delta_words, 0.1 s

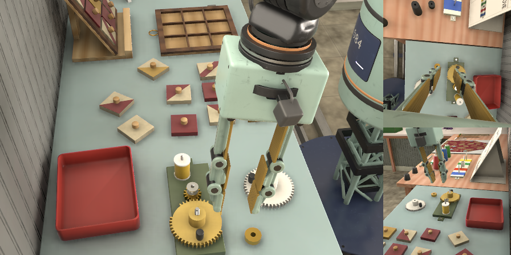R 73 561 422, -12 98 -15, -99 -13 -4, 44. Camera 673, 0 70 71, 100 -1 0

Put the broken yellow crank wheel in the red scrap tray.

R left 14 away 5 tipnear 4 cw 7 tipleft 2
